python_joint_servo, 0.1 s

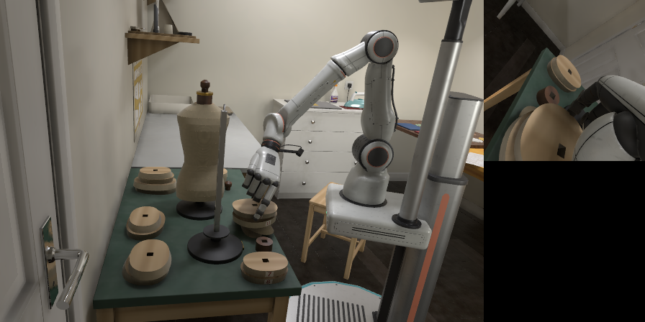R joints -10 2 138 49 52 -161, 427 211 89, 30 9 -95, -23 97 2, 80, tips 21 -3 177, 22 133 178, 9 63 89, -14 61 80, -31 59 73. Torso joints 445. Base. Camera 289 1287 608, 17 -93 -32, -98 -21 8
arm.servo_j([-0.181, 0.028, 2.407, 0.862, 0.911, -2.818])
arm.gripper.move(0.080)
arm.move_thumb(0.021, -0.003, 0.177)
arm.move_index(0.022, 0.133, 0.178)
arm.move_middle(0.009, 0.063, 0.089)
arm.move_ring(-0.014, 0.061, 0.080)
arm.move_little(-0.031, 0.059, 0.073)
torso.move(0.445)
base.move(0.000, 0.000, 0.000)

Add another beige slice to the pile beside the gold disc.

arm.servo_j([-0.183, 0.039, 2.407, 0.870, 0.904, -2.823])
arm.gripper.move(0.065)
arm.move_thumb(0.022, 0.042, 0.176)
arm.move_index(0.024, 0.090, 0.176)
arm.move_middle(0.009, 0.064, 0.090)
arm.move_ring(-0.015, 0.062, 0.079)
arm.move_little(-0.030, 0.059, 0.074)
